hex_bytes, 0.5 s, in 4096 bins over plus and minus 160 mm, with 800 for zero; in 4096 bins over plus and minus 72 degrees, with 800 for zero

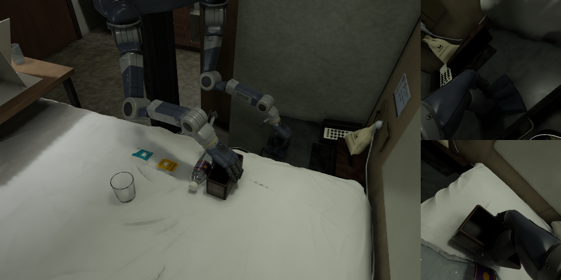R 64 783 679, 0 100 0, 91 0 -41, 72, tips 16 5 125, 21 92 126, 4 92 125, -12 91 121, -28 99 105. L 355 978 1011, 0 100 0, -86 0 51, 6, tips 15 -34 125, 21 -54 126, 4 -55 126, -13 -49 122, -27 -50 109. Base. Camera 1481, 1 68 73, 100 -1 0

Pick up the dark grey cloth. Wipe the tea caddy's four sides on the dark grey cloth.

80380B5268008008006768008008008008008008008008008008008008008008007F380334E800800800FFF8008008007FC81C7F580280F7FD800800800800800800800800800
